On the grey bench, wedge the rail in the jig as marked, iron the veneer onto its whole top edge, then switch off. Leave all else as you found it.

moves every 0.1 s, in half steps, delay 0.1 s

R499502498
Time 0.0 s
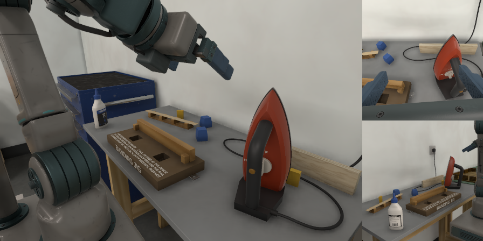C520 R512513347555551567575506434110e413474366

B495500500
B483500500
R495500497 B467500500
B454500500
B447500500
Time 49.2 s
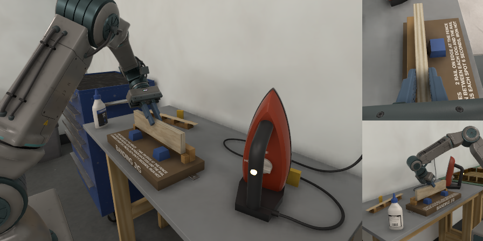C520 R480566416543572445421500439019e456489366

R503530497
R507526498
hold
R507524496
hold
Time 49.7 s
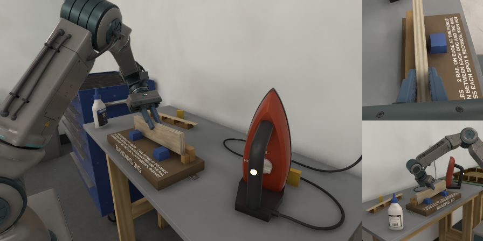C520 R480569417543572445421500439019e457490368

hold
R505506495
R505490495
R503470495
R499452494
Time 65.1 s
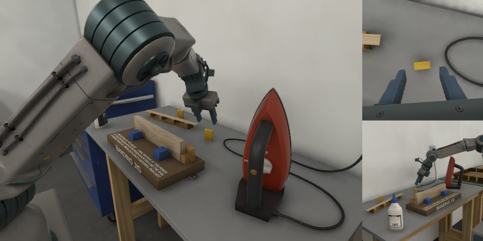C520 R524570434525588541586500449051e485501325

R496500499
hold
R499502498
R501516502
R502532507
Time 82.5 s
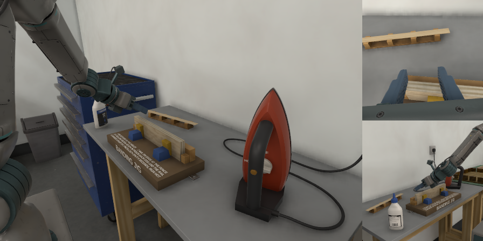C520 R465560447552557564578499437046e434472340

R532492572500462500500
R529496565500462500500
R526500562500462500500
R523504559500462500500
R524508553500464500500
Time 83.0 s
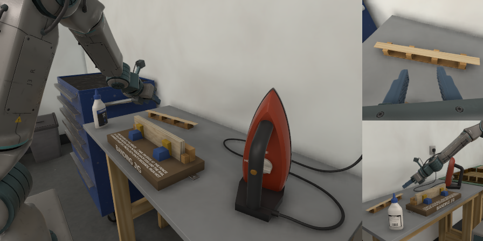C520 R473559465528558576594499467043e452479345

R521508548500464500500
R519508548500462500500
R518506545500462500500
R517508539500464500500
R517512533498464500500
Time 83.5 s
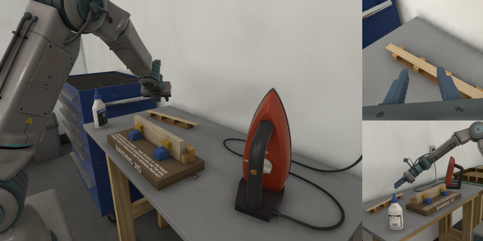C520 R479560479500559581600499501043e454484358

R515514530498464500500
R513514530498464500500
R512514526500464500500
R511518521500464500500
R508522516500464500500
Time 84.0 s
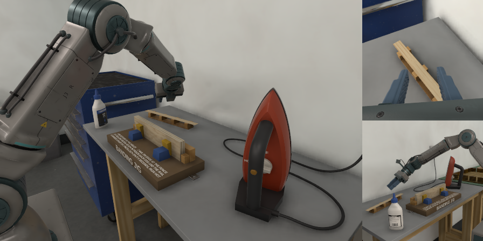C520 R483564487474560575594499534043e464495369

R507524514500464500500
R506528510498464500500
R505532505498464500500
R502534500500464500500
R500534498500466502500
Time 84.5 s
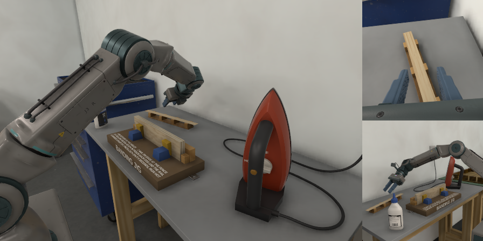C520 R485571491450561562578499563043e473512379

R501528496500474502500e513574548
R499520498500482500500e503558540
R495508497500490498500
R497504497
hold
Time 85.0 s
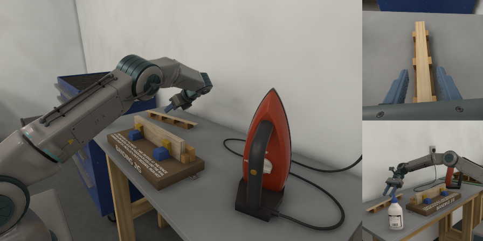C520 R486576490440562551565500576043e474521386

hold
R494520501500500500496
R489538503500500500494
R486548507
R488540505
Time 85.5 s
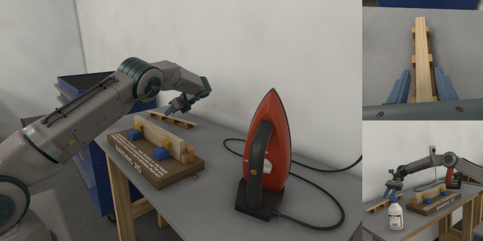C520 R484583492440562551565500576037e474524387

R491524502
R496510499
hold
R499500498500500500488
hold
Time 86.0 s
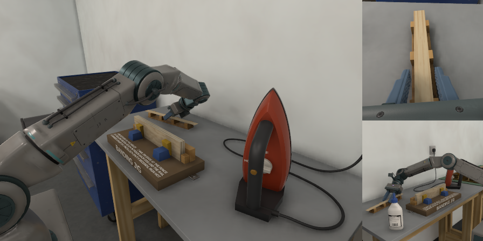C520 R484586492440561551565500576033e474525388

hold
hold
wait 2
R497480497
R498460493
R496444481500502500500
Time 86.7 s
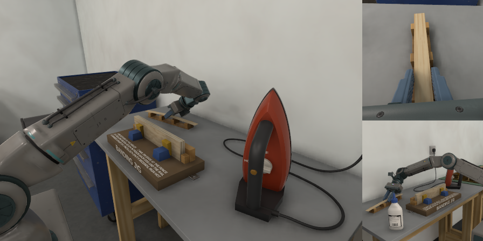C520 R483582492440561551565500576027e474523387

R494440464500504500500
R492442438500506500500
R491452418500506500500
R490462405500506500500
R489466403500506500500
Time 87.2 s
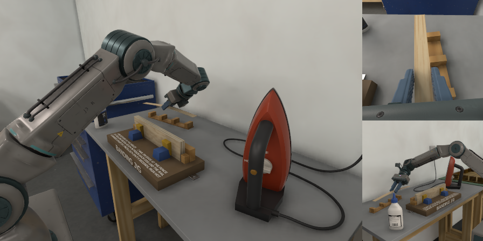C520 R482568475443561554569500573027e470502372

R489470403500508500500
R489474403500508500500e484448430
R489478401500506500500e481454434
R490480399500506502500
R487482400500506502500
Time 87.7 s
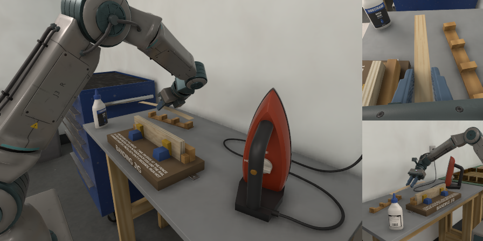C520 R480561449447561559574500567027e461485351

R489484401500508500500
R490490399498508500500
R489496401498506500500
R492508416500504500500
R493520435500504500500
